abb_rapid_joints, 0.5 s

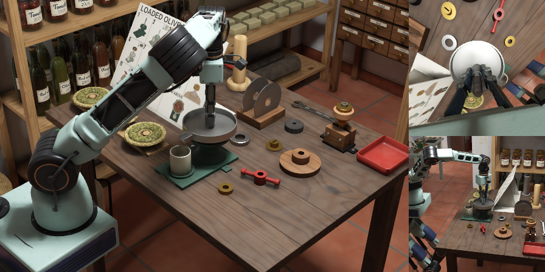R joints 46 46 73 95 -46 75 -100, 530 7 148, -1 0 -100, -71 -71 1, 25. Torso joints 304. Base. Camera -546 -971 1059, 61 56 -56, 68 -73 0
MoveAbsJ [46.5,46.2,73.1,95.1,-45.7,74.7,-99.8], vmax, fine, tool0;
g_MoveTo 25.1;
Set_torso [303.7];
Set_base [0.0,0.0,0.0];

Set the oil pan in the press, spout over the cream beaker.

MoveAbsJ [46.1,47.2,71.7,96.3,-46.8,72.6,-99.2], vmax, fine, tool0;
g_MoveTo 45.3;
Set_base [0.3,-0.2,0.0];
